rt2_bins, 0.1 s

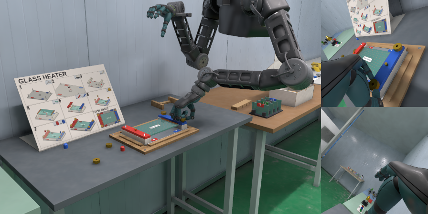R 419 41 449, 46 54 -70, 44 54 71, 96, tips 15 -12 123, 21 106 124, 4 106 125, -13 107 122. L 345 173 48, 0 0 -100, -100 -1 0, 15, tips 18 -26 107, 18 -67 108, 6 -43 74, -10 -40 66. Base. Camera 746 1420 546, -22 -92 -31, -97 24 0

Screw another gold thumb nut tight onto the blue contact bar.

0 128 128 128 128 128 128 0 128 128 128 128 128 128 128 128 128 128 128 128 128 128 129 127 129 127 234 128 129 128 128 128 128 128 128 128 128 128 128 128 128 128
